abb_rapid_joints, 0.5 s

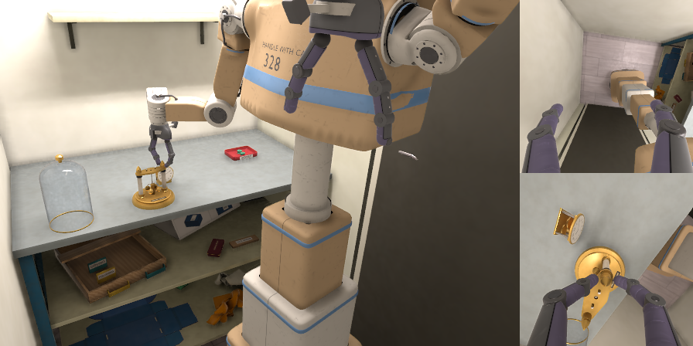R joints -3 14 46 87 68 -103 138, 134 -581 936, 0 0 -100, -31 95 0, 22, tips 0 -20 146, 0 19 146. L joints 150 37 -123 109 -84 45 -120, 332 308 1368, 0 0 -100, 0 -100 0, 126, tips 0 75 146, 0 -74 147. Torso joints 731. Base. Camera 705 601 1507, -60 -68 -43, -76 65 4
T_ROB_R: MoveAbsJ [-3.3,14.2,46.0,87.0,68.2,-103.4,137.8], vmax, fine, tool0;
T_ROB_R: g_MoveTo 22.0;
T_ROB_R: Set_thumb [0.0,-19.9,146.1];
T_ROB_R: Set_index [0.0,18.6,146.1];
T_ROB_L: MoveAbsJ [149.5,37.2,-123.2,109.0,-84.0,44.5,-119.8], vmax, fine, tool0;
T_ROB_L: g_MoveTo 126.1;
T_ROB_L: Set_thumb [0.0,74.5,146.0];
T_ROB_L: Set_index [0.0,-74.0,146.6];
Set_torso [731.3];
Set_base [0.0,0.0,0.0];

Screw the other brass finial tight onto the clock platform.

T_ROB_R: MoveAbsJ [-3.6,11.4,51.0,91.5,52.7,-103.2,108.1], vmax, fine, tool0;
T_ROB_R: g_MoveTo 22.7;
T_ROB_R: Set_thumb [0.0,-19.6,146.0];
T_ROB_R: Set_index [0.0,19.3,146.1];
Set_base [0.1,0.0,0.0];
